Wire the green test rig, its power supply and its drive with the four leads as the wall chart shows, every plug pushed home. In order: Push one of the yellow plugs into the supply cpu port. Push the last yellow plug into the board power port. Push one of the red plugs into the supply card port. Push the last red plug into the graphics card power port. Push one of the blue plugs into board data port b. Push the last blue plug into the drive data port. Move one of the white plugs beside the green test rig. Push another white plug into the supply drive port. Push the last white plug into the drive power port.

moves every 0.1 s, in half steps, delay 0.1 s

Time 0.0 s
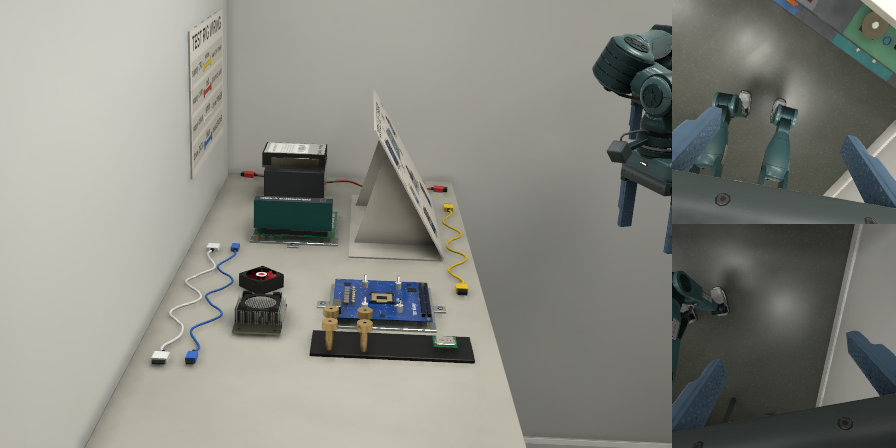C520 R668622728499600500471500596110e630570664 L620621579499600501472499596110e663564517

hold
R500496500 L500496500
R500486500e500486500 L500486500e500486500
R500472500e500470500 L500472500e500470500
R500458500e500458500 L500458500e500458500
R500448500e502454500 L500448500e502454500
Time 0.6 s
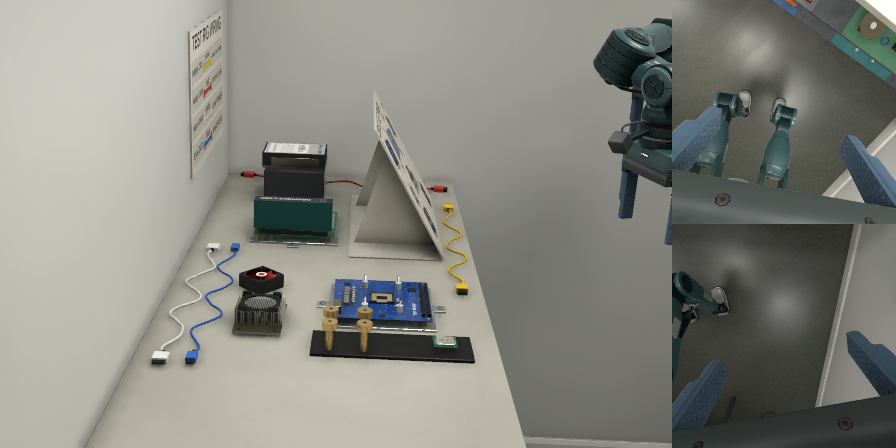C520 R668616728499600500471500596110e630564664 L620615579499600501472499596110e663559517

R500448500e502454500 L500450500e502456500
R500456500e500458500 L500456500e500458500
R500458500e500458500 L500458500e500458500
R500458500e500458500 L500458500e500458500
R500460500e500460500 L500460500e500460500
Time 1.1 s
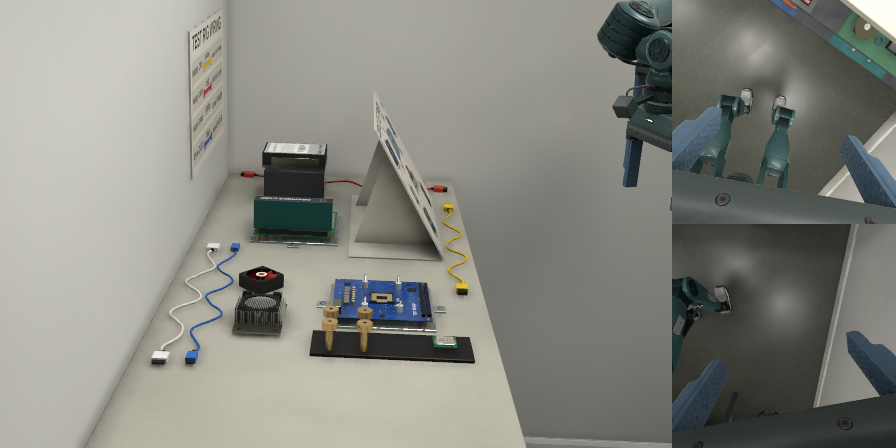C520 R668604728499600500471500596110e630553663 L620603579499600501472499596110e663547517

R500462500e500460500 L500460500e500460500
R500462500e500460500 L500460500e500460500
R500462500e500460500 L500462500e500460500
R500462500e500460500 L500462500e500460500
R500466500e498462500 L500466500e498462500
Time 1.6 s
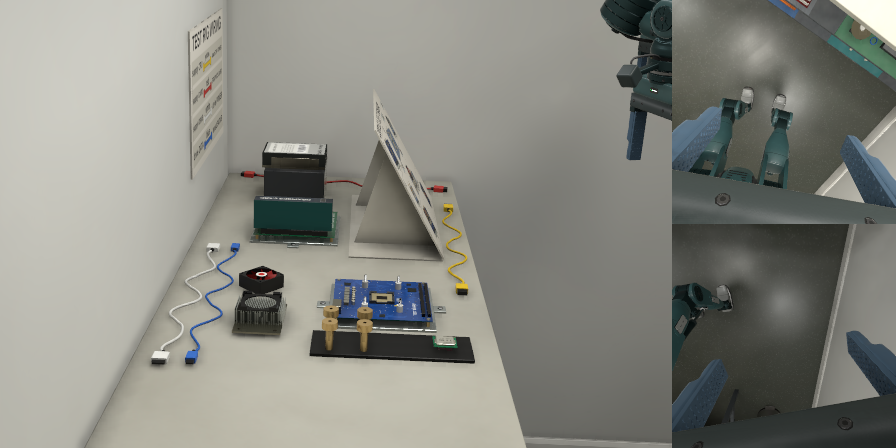C520 R668593728499600500471500596110e630542663 L620592579499600501472499596110e663536517

R500474500e498466502 L500474500e496466498
R500488500
L500498500
hold
hold
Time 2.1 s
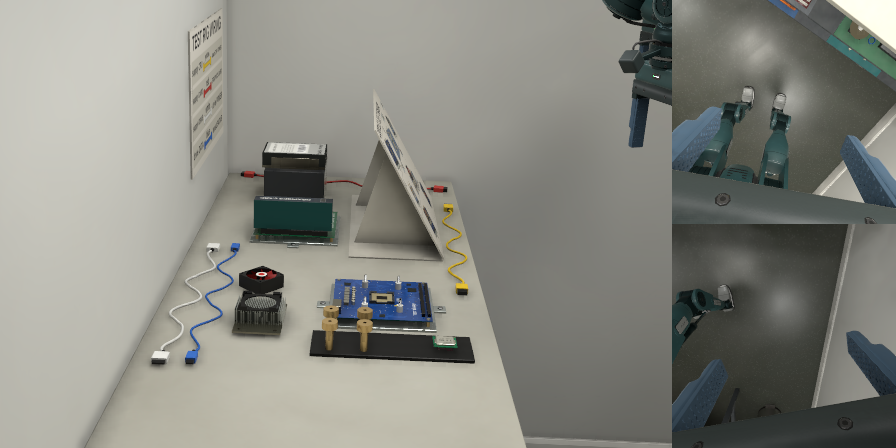C520 R668590728499600500471500596110e630538664 L620589579499600501472499596110e663532517

hold
hold
B501498502
B502495506
B503492511
B504488516
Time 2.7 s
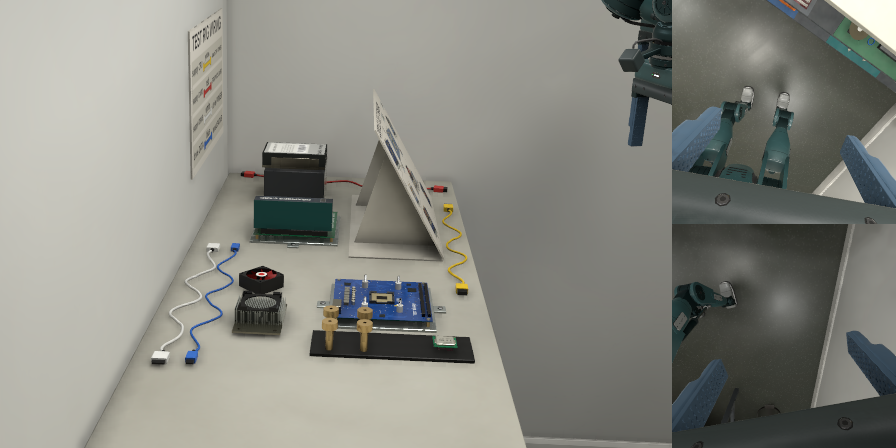C520 R666590728499600500470500595110e627538664 L620589579499600501471499596110e663532517

B506484520
B507480525
B509477529
B510475533
B511472536
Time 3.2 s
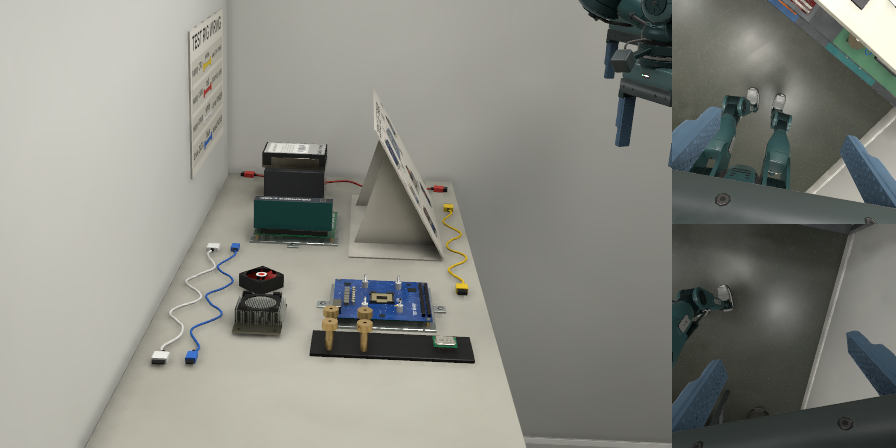C520 R648590731499600500462500593110e613538663 L614589578499600501462499593110e663532521

B512470539
B513467542
B514465545
B515464547
B515463548
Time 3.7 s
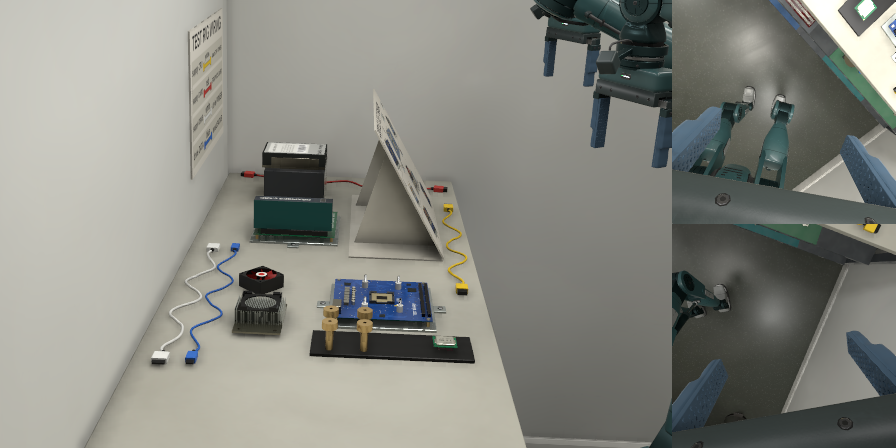C520 R619590732500600499450500586110e596538660 L607589576499600500450499587110e663532525

B516462550
B516461551
B516461550
B516461550
B516462549
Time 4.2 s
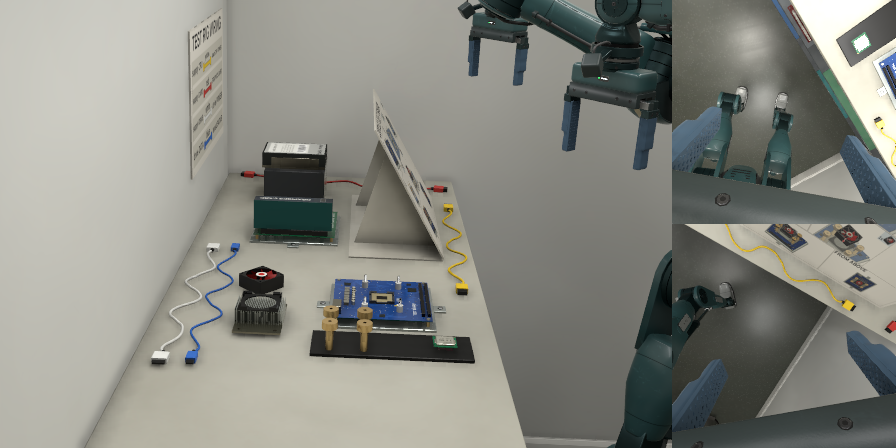C520 R576590725500600499433500575110e566538650 L596589570499600500434499575110e661532533

B515463549
B514465547
B514466545
B513467542
B512469539
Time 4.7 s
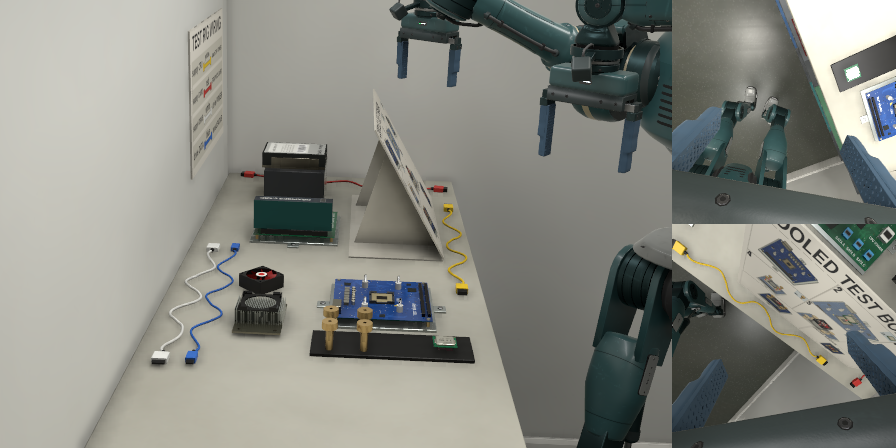C520 R541590713500600499421500562110e545538637 L588589564499600500422499562110e658532538

B511472536
B510475532
B509478529
B507481524
B506485520
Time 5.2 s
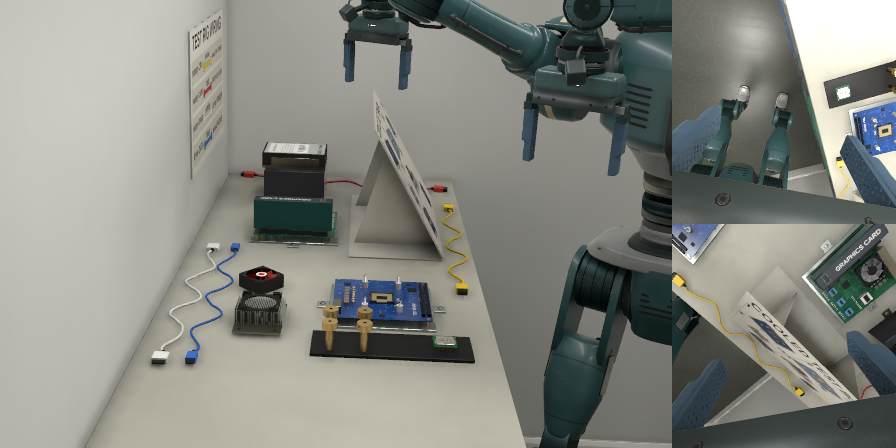C520 R518590701500600499414500552110e532538626 L582589558499600500414499552110e656532541

B504488515
B503492511
B501495506
hold
hold
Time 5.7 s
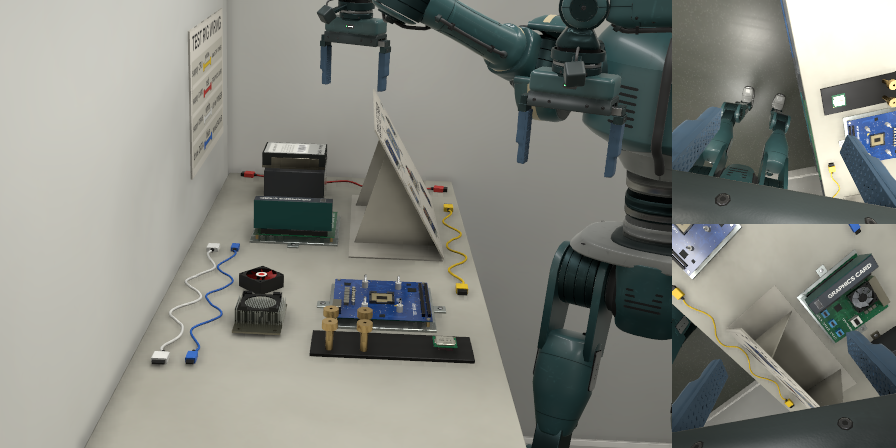C520 R510590696500600499412500548110e528538623 L581589557499600500412499548110e655532542

hold
hold
hold
hold
R503504520501494492460 L522500493
R503508542499486484460 L549500487
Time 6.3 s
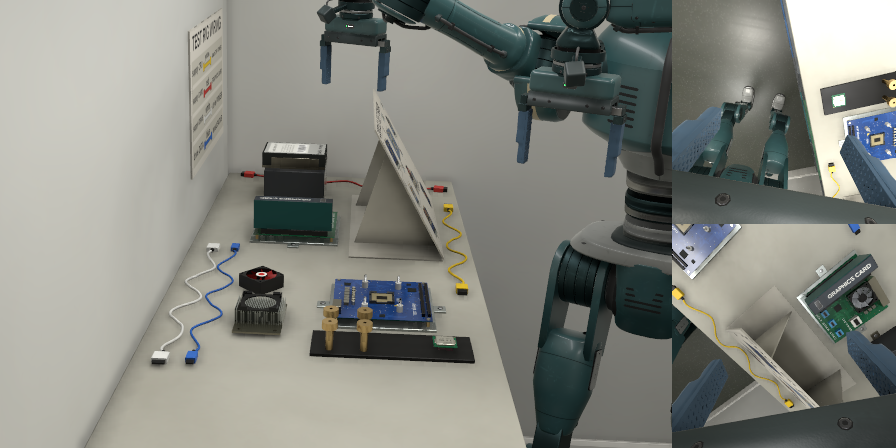C520 R510590697500600499412501547110e527538625 L581589557499600500412499548110e656532542

R504512564497478478460 L571498481
R505514582496472472463 L584498479
R506514599492468465500 L588500476e586492474
R505514607491466461500 L590500476
R503514604491466461500 L590500478
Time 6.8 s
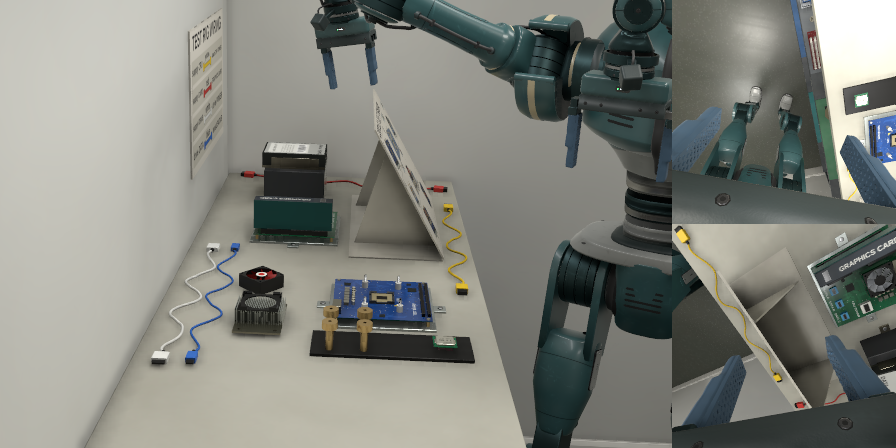C520 R511593717526596498407526525065e519542650 L601589551498600500412499548110e678530534

R504514596488468465500 L590500476
R509522575490476473500 L590500474
R517534551493484484500 L590500476e590508496
R524544526497492492500 L586500478e590510502
R530550508 L582500477e584516505
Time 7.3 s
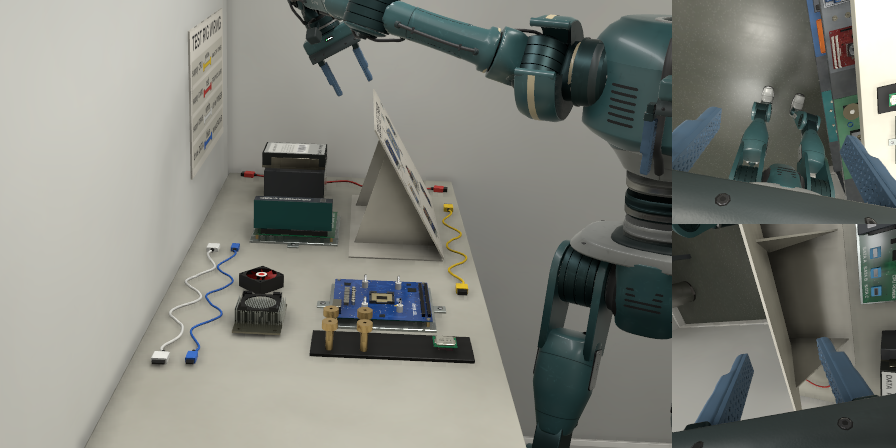C520 R513599737549587499413549502060e517550668 L623589546498600500412499548110e698532532

R532554498 L565500480
R530552498 L547500487
R524544498 L524500494
R518534499
R510518499
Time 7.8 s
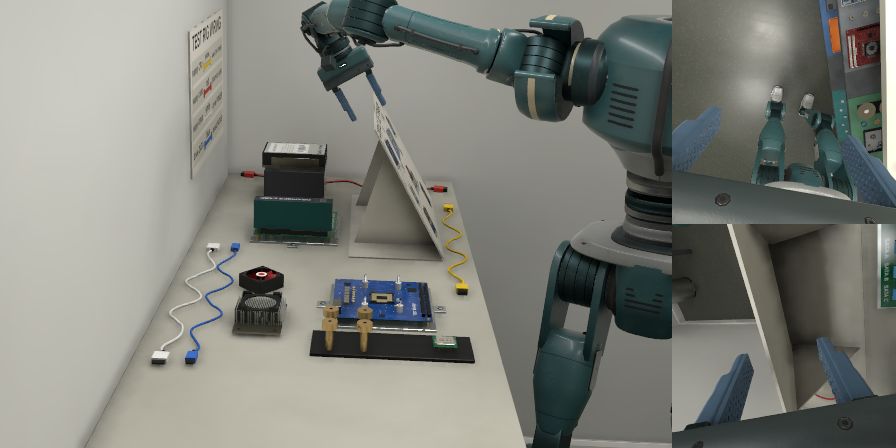C520 R521612737550586499414550501060e516552667 L639589542499600500412499548110e714536533

R504506500
hold
hold
R508502505500500500465
R518502507500502500500
R522502507
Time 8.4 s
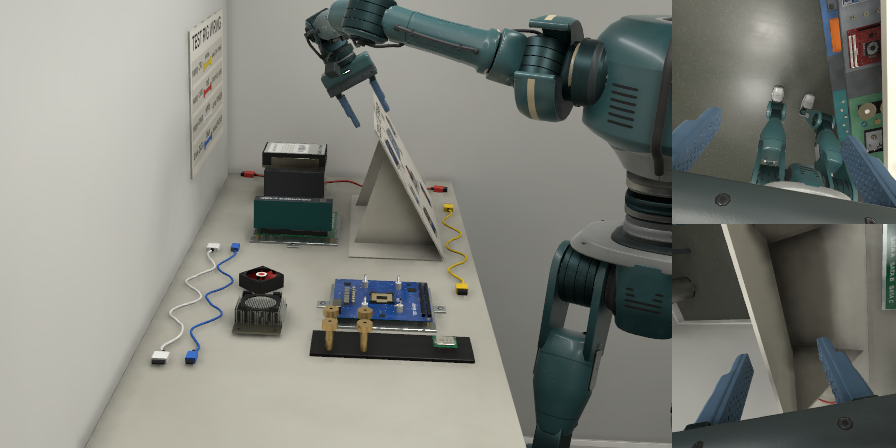C520 R523615738550586499414550501052e516553668 L638589542499600500412499548110e713536533

R520502507500502500500
hold
R504500502
hold
R500500500502500500475
hold
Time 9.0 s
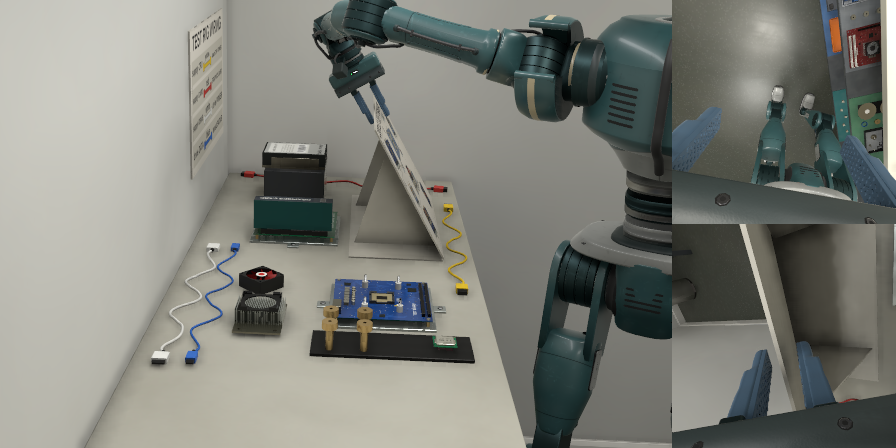C520 R527615739550587499413550502025e516553668 L638589542499600500412499548110e713536533

R500500500
hold
hold
hold
R502492500
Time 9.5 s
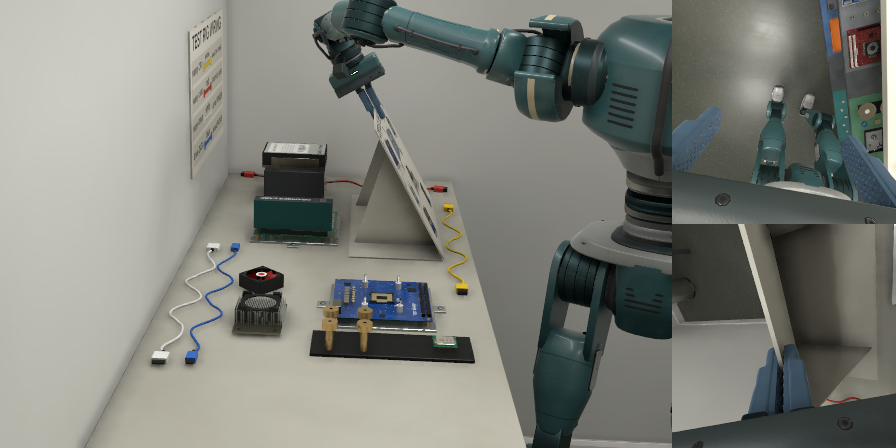C520 R526615739550587499413550503003e516553668 L638589542499600500412499548110e713536533

R502480500
R502464498
R502452498
R502440500
R502434500
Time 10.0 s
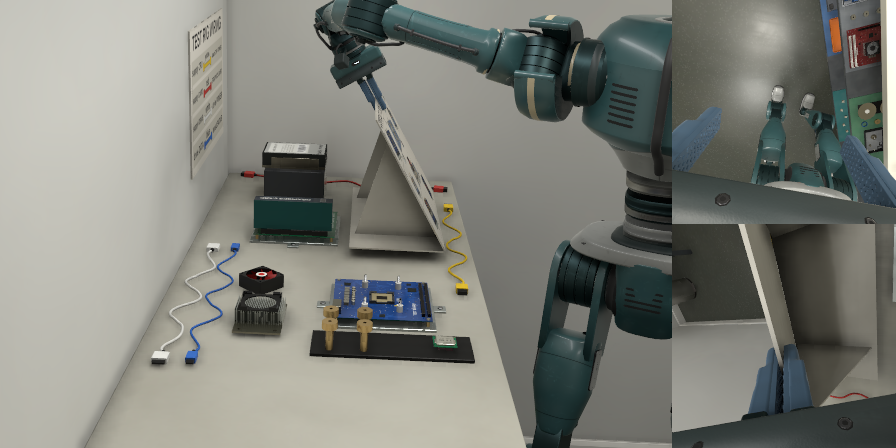C520 R527607739549587499413549503003e517551667 L638589542499600500412499548110e713536533

R502440500
R502452500
R502470500
R502486500
hold
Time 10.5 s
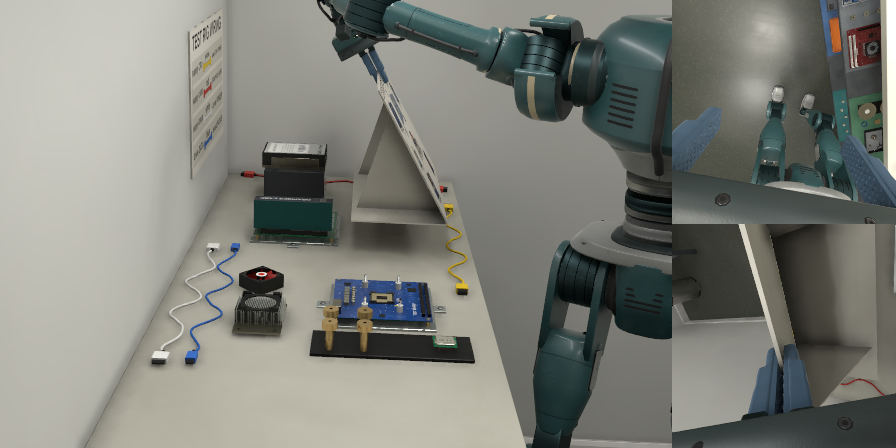C520 R527595739550587499413550502003e517549666 L638589542499600500412499548110e713536533

R500498500
hold
R499498492
R499498478498502498500
R497496460 L500500500
R494496441
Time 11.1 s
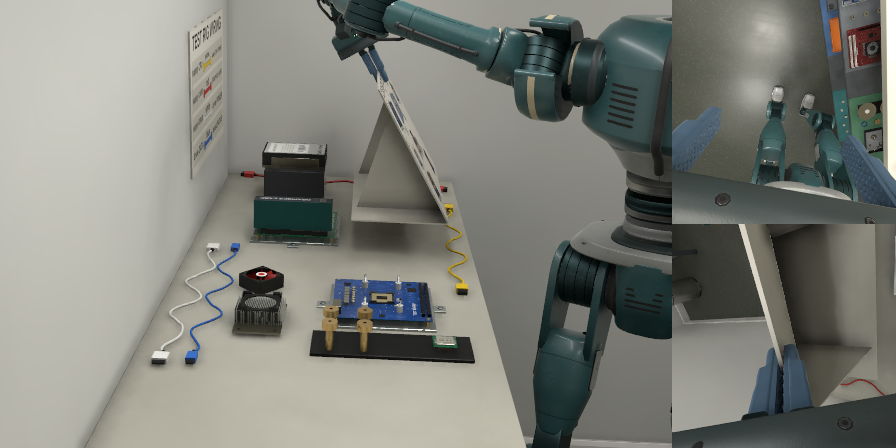C520 R527595736550587498414550503003e517548662 L638589542499600499412499548110e713536533

R493494425
R492496409
R490496401
R489496397
R491498397498502500500
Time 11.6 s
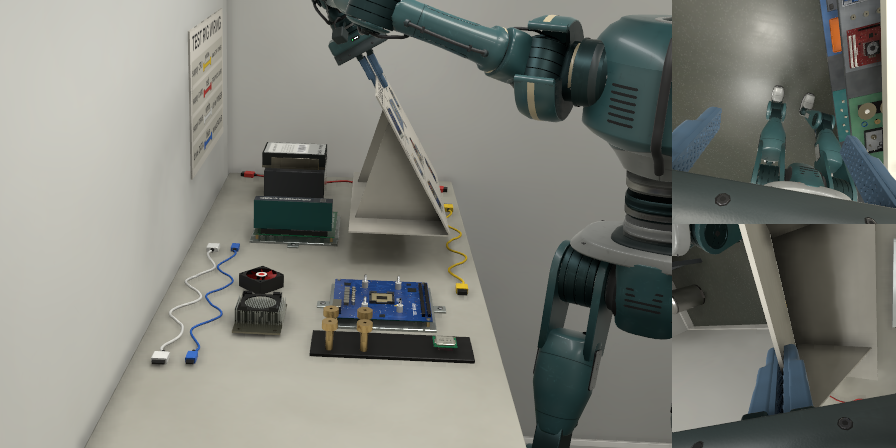C520 R525594714550587499414550503003e519544640 L638589542499600499412499548110e713536533

R491498397498504500500
R489498397498508498500e529494420
R487498397500512498500
R489498395500516500500
R489500395500518500500e542484437
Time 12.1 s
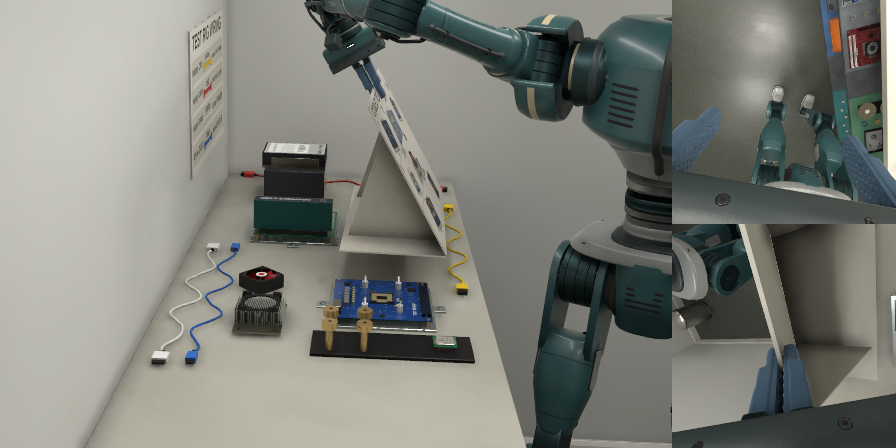C520 R523594686550587495414550509003e527544618 L638589542499600499412499548110e713536533

R489500397498518498500e549462449
R489498397498520498500e557446460
R489498397500520500500e556450466
R487498397500518500500e558452472
R487498395498518500500e555454480
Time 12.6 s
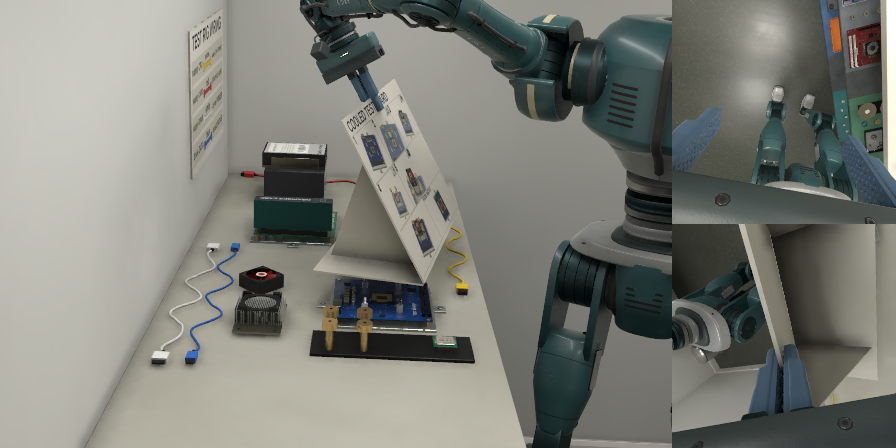C520 R520595658548587486417550524003e542533607 L638589542499600499412499548110e713536533

R487498397498520500500e553456485
R487498397500520500500e547470483
R485498397500520500500e543478483
R485498395498518500500e539484485
R485498397498518500500e535492482
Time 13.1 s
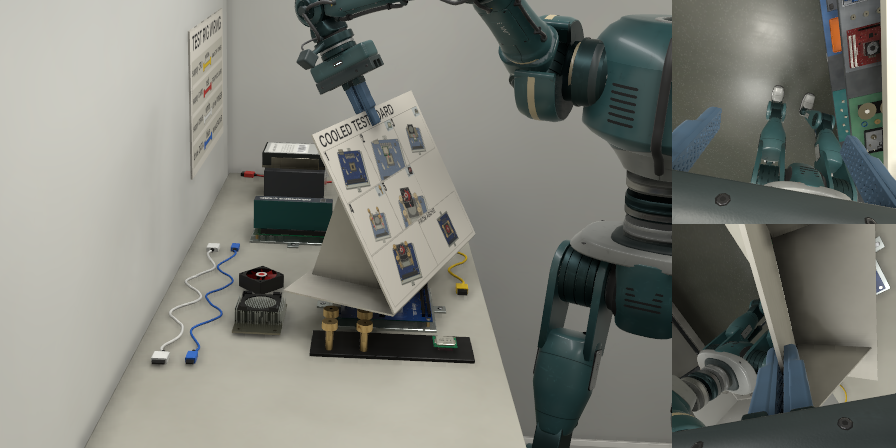C520 R517594630545587478423550539003e555526602 L638589542499600499412499548110e713536533

R487498397498520500500e531490488
R485498395500520500500e529494488
R485498397500518500500e525506482
R485500397498518500500e520516475
R485500397498518500500e518516477
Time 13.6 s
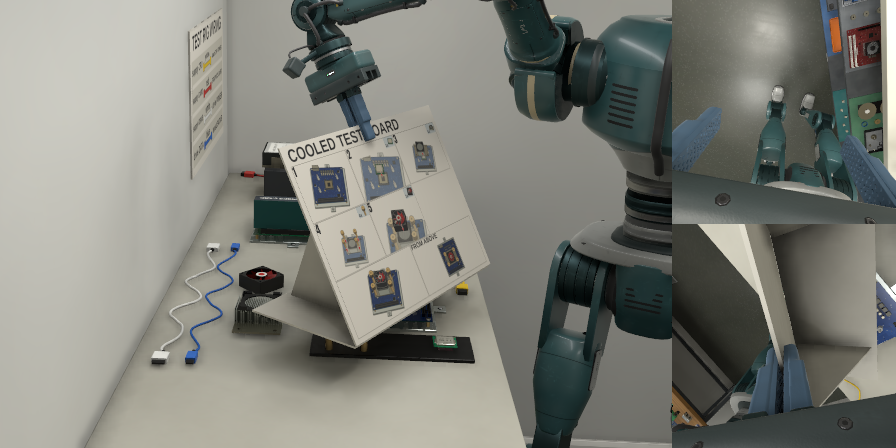C520 R514594602540587471430549552003e563526597 L638589542499600500412499548110e713536533

R485498395498520498500e515518479
R485498397500520500500e513518481
R485498397498518500500
R483498397498518500500
R483500397498518500500
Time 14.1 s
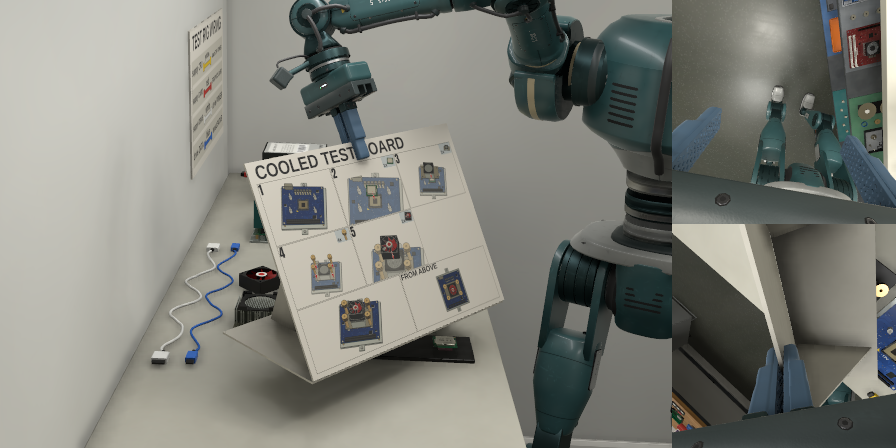C520 R511594574535586464441550563003e566531592 L638589542499600499412499548110e713536533

R483500397500518500500
R483500397498518500500
R483502397498520502500
R483504399498520502500
R484510407498516500500
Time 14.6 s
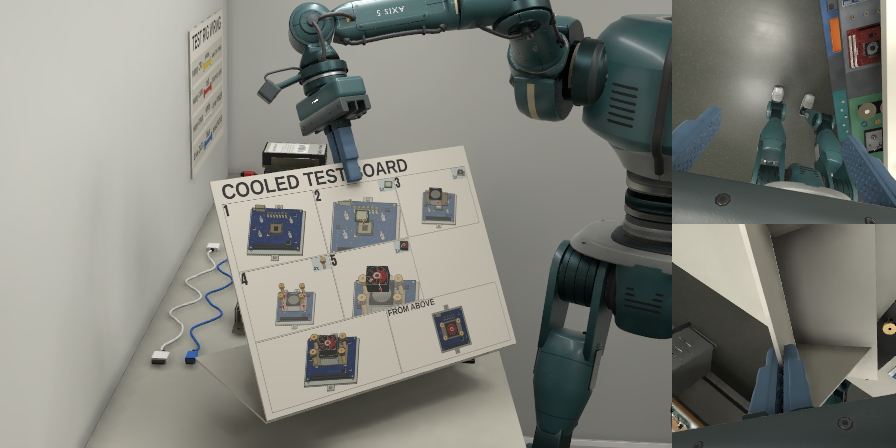C520 R508595546527587459453550573003e565539588 L638589542499600500412499548110e713536533

R485522421498514500500
R488540445498510500500
R492554471498506500500
R495558492
R496552500
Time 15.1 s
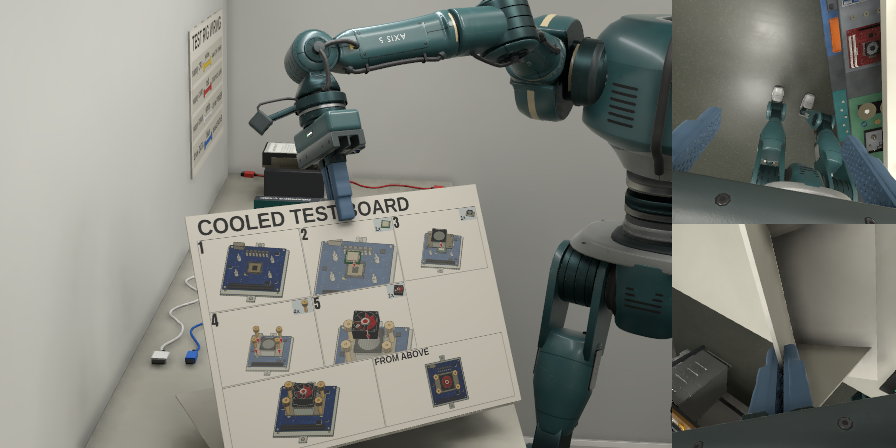C520 R506605531524586456460550577003e561548586 L638589542499600500412499548110e713536533

R498540502
R498528502
R500520502
R500516502
R500512502500500502500
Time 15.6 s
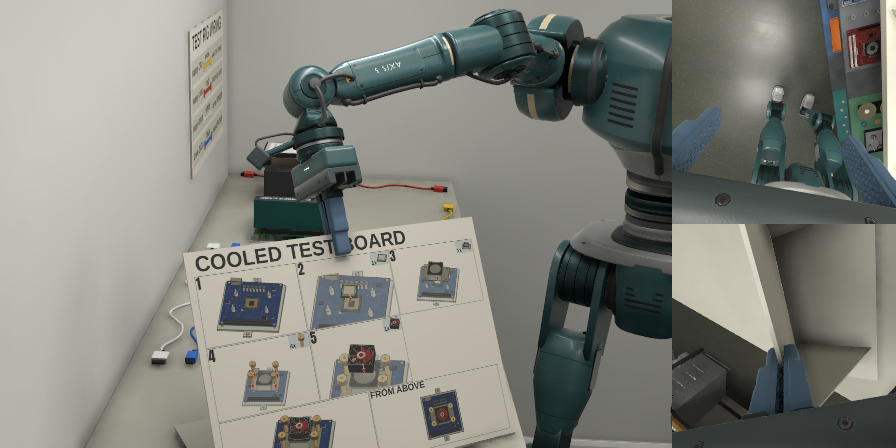C520 R506614531524586455461551577003e560552586 L638589542499600500412499548110e713536533

R498508500
hold
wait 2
R498500500500500500500
hold
hold
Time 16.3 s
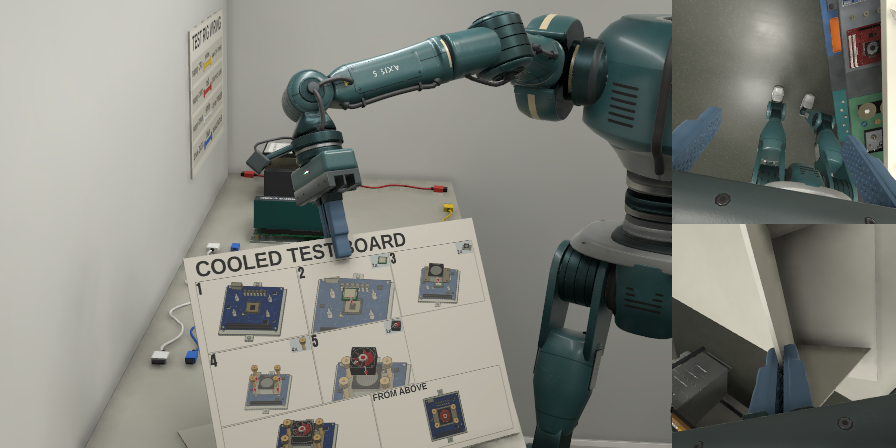C520 R506614531525586455461551577003e560552586 L638589542499600500412499548110e713536533

hold
R500498500
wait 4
R500500500500500500537
hold
hold
hold
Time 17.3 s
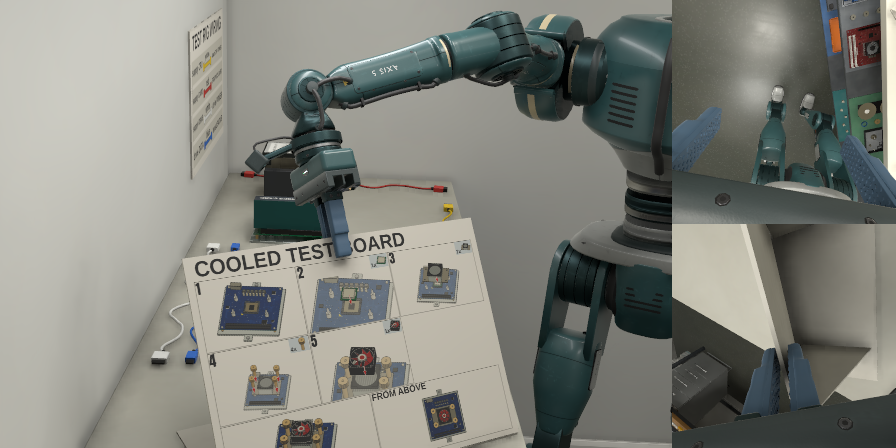C520 R506614531525586455461551577019e559552586 L638589542499600500412499548110e713536533

hold
hold
hold
hold
R498492506500500502500
R495476514500500504500
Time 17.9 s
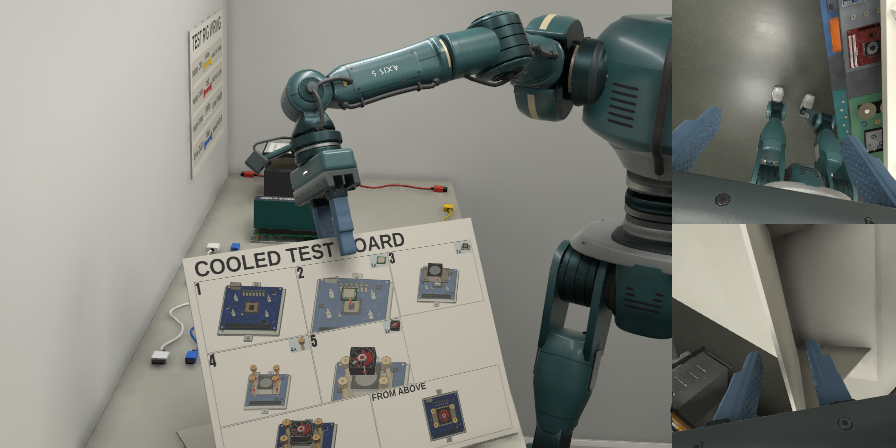C520 R505614531525586455461551577040e560552586 L638589542499600500412499548110e713536533

R494458532502502502500
R496446554506506498500
R505450578512512493520
R521466602519520489500
R534480616523526487500
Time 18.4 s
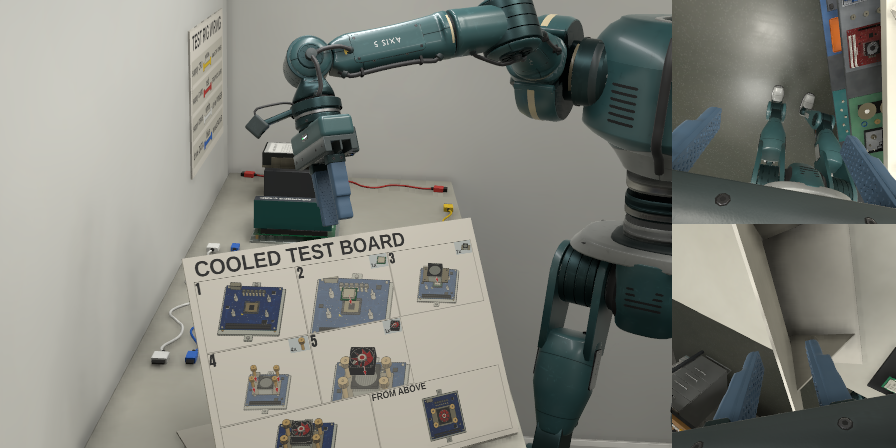C520 R505603545523588459467547582047e566542587 L638589542499600500412499548110e713536533

R542486623525530488500
R544490625525532488500
R544492625525532488500e536476502
R542492625527532488500e528480504
R542494625527532488500e522486501
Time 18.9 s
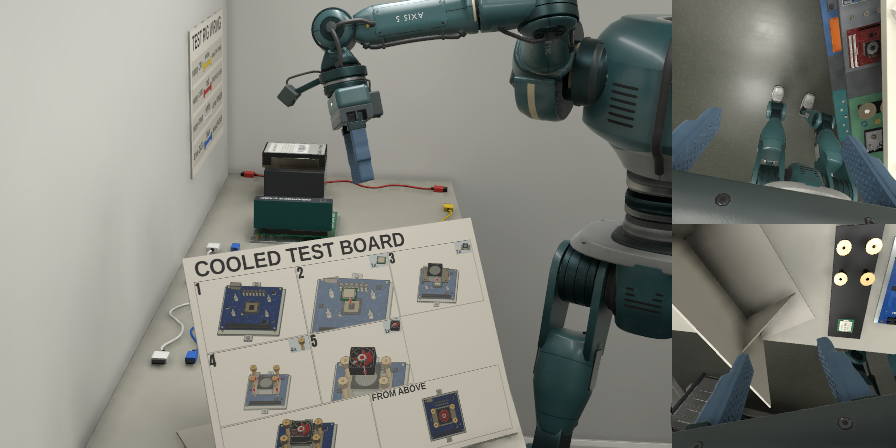C520 R514600574523593471493531595060e576536586 L638589542499600500412499548110e713536533

R542496625527532490500e516492501
R540498625527530492500e512496501
R540500627526532494500e504498500
R540500627526532494500e496500500
R540502627526532494500e488502501
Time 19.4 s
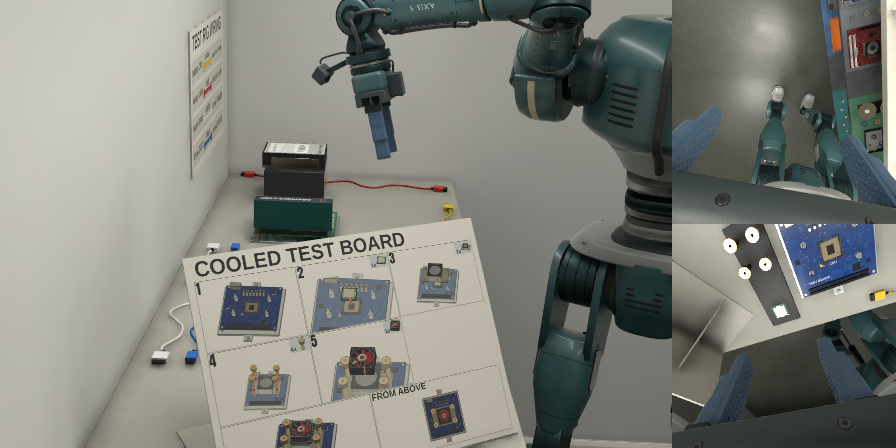C520 R525599610524596487526507596060e580533587 L638589542499600500412499548110e713536533

R540502627526532496500e482502503
R540502627528532498500e474504504
R540502625528532498500e456530495
R540502625526532498500e431568487
R538500625526532500500e414580494
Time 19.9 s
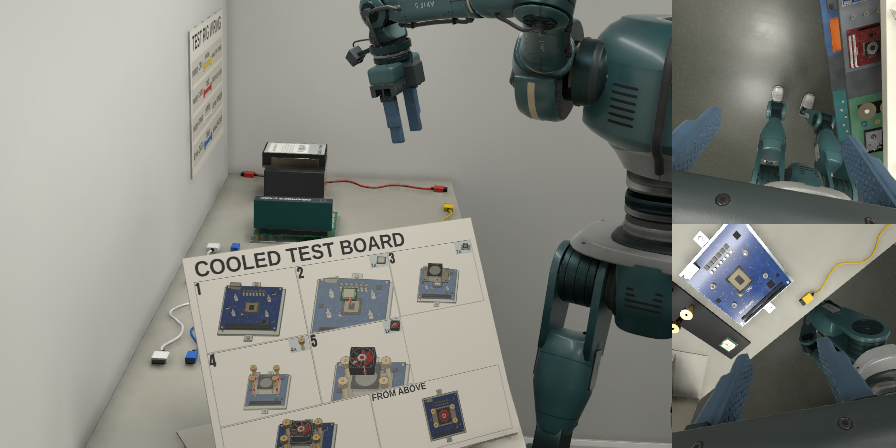C520 R534599640524597501550487585060e574535587 L639589542499600500412499548110e713536533

R536500627528532502500e411554514
R538500629528532502500e412522534
R540500629528532504500e413508548
R538498627528532504500e410506560
R536500627528532506500e409504572
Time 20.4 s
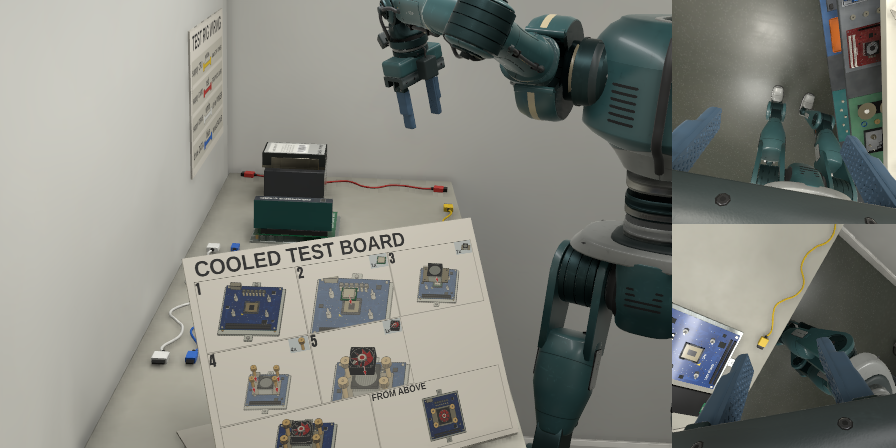C520 R545599677524596517575471559060e546546596 L638589542499600500412499548110e713536533

R538504629528532506500e410502584
R538512627528530506500e418504595
R536522627528530508500e423508603
R536536621527528510500e435508610
R534548616525528510500e444510615
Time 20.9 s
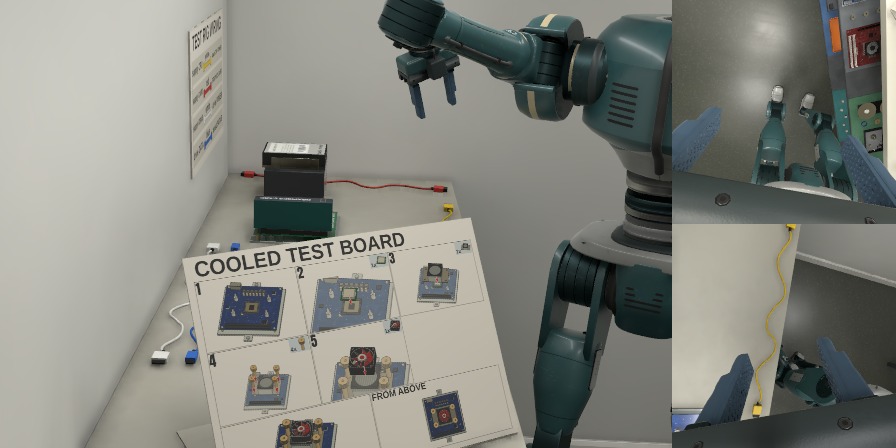C520 R553602706525592529589466531060e528546616 L638589542499600500412499548110e713536533

R533560610523526510500e454512615
R529572604523524510500
R528580596521522509500e476514615
R526586592519520509500e486516617
R524590590519518509500
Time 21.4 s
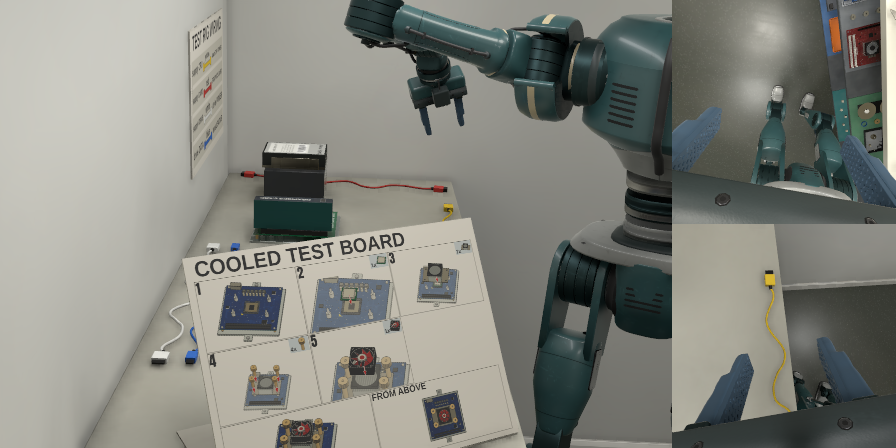C520 R561622737525588542596473501060e516550653 L638589542499600500412499548110e713536533

R524592588519518509500
R524592588519518509500
R524590588519518511500
R523586580517516511500
R520580563513514509500
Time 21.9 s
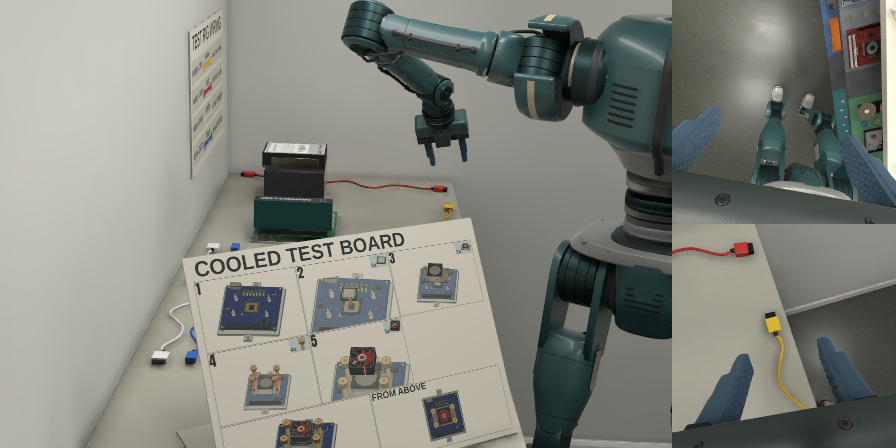C520 R567644757525583550597482483060e517560676 L638589542499600500412499548110e713536533

R511568543510510507500
R505552522
R501532508
R500514502
hold
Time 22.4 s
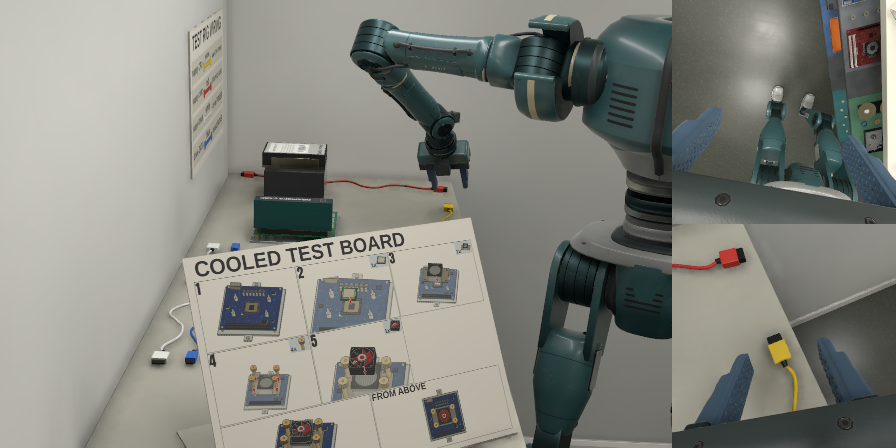C520 R570660767524581554596488474060e521569689 L638589542499600500412499548110e713536533

hold
R501520510500500500478
R501542518500502502500
R501552518
R501548516
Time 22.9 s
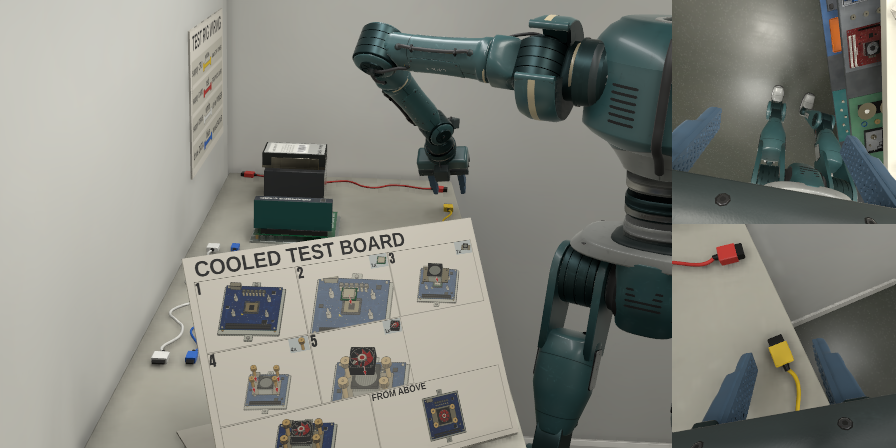C520 R570666769524581553596489474043e524573694 L638589542499600500412499548110e713536533

R499540508
R500530504500500502500
R500516500
hold
hold
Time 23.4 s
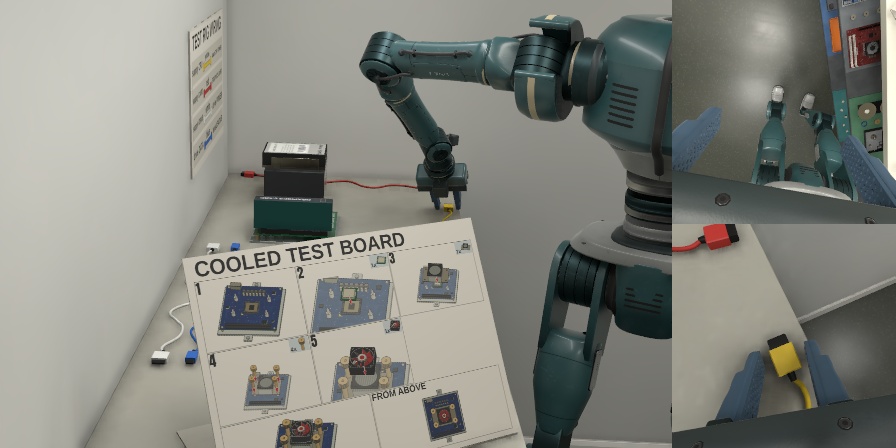C520 R570673771523581554596490473038e526576697 L638589542499600500412499548110e713536533

R498504500500500500462
hold
hold
R506502498
hold
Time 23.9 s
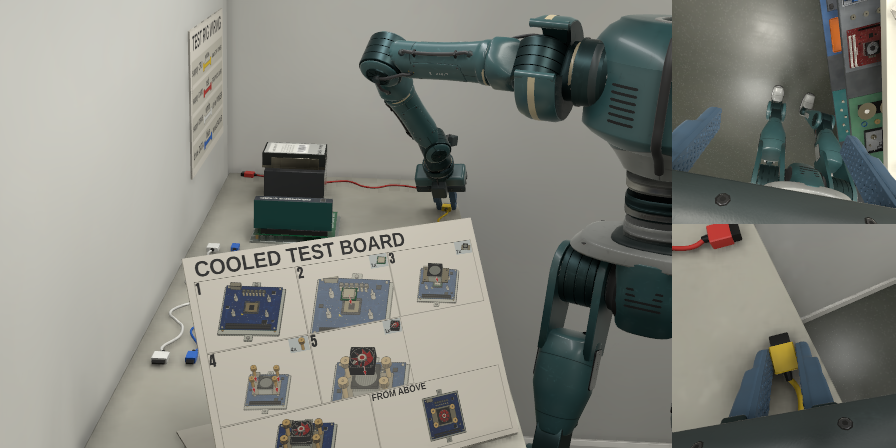C520 R570673770523581554596490473021e526576697 L638589542499600500412499548110e713536533

hold
hold
hold
R502484500
R498464500498498500500
R484446503492488499500
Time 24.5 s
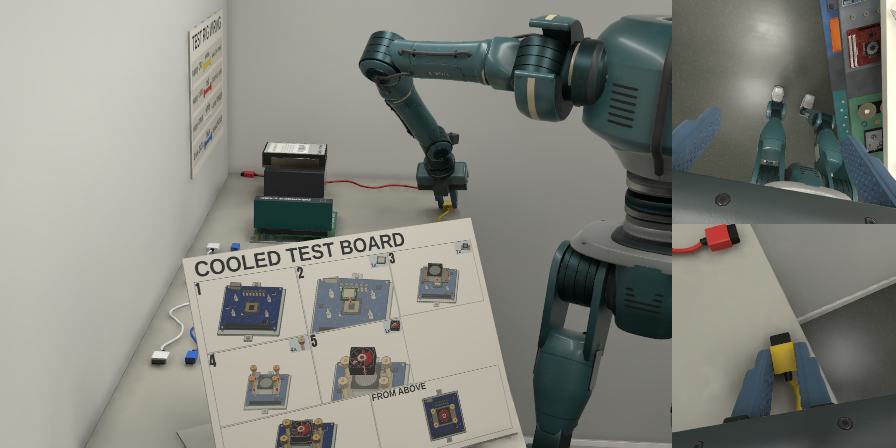C520 R570670771523581553596490474021e525574696 L638589542499600499412499548110e713536533

R472446502486476499500
R460464503480466499500
R448488505478456499500
R442500504478450501500
R439500506480448503500
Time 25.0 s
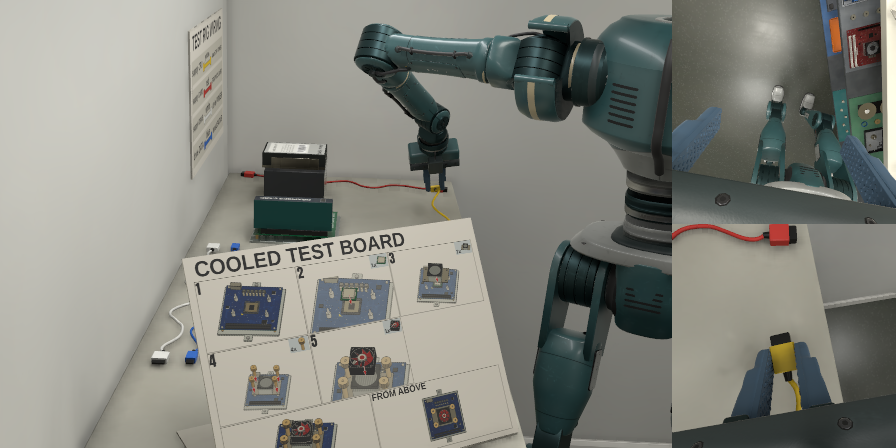C520 R558662771507590544599487509021e523571692 L638589542499600499412499548110e713536533

R441498506482448505500
R442498504486446505500
R442498504488446507500
R440498504489446509500
R442498504493446512500
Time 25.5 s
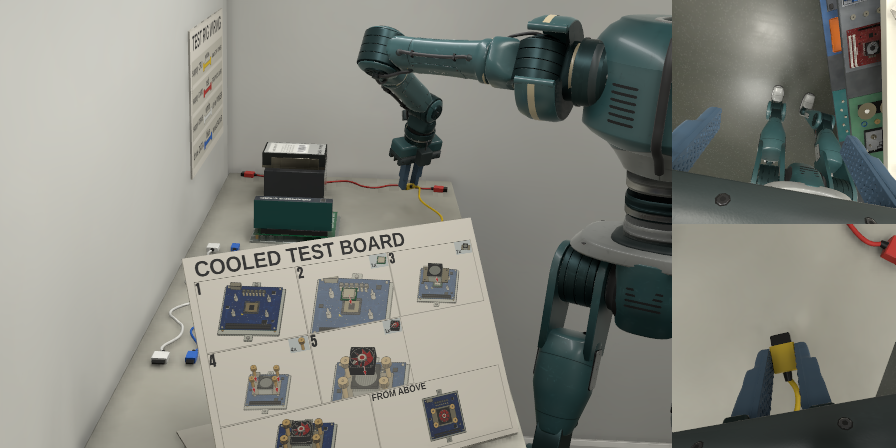C520 R542662772484594529582496557021e525573695 L638589542499600500412499548110e713536533

R442498504495446512500
R442496504497446514500
R441496506501448516500
R441496506503448518500
R442494504505448518500
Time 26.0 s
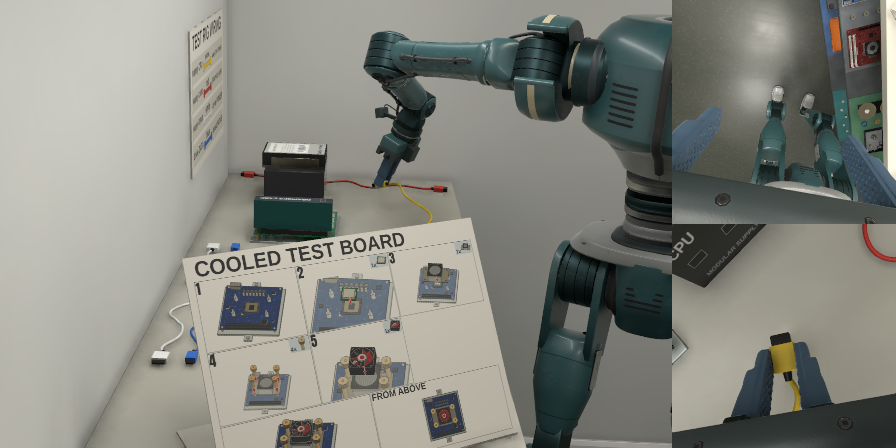C520 R527661773461591514545505589021e529576701 L638589542499600500412499548110e713536533

R442494504507450518500
R442498502509452521500
R440510502509460519500
R442522504507472514500
R452526505505486508500
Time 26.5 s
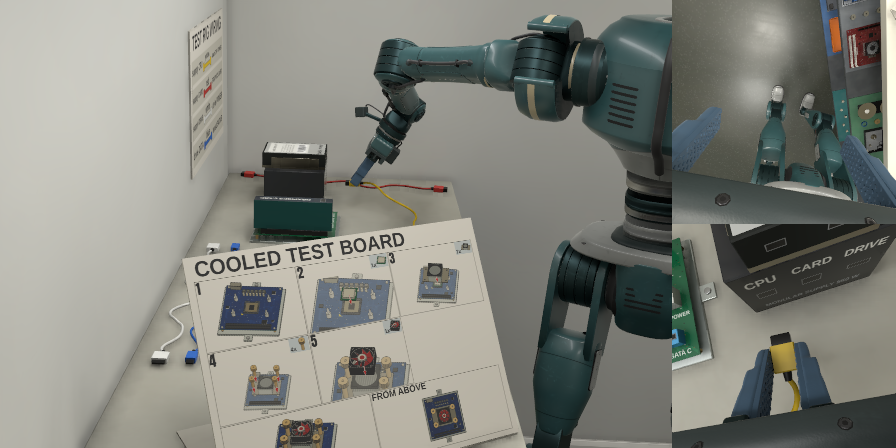C520 R511662773443582501507503600021e534581707 L638589542499600500412499548110e713536533

R468524502
R482514501
R496506500500500500500
hold
hold
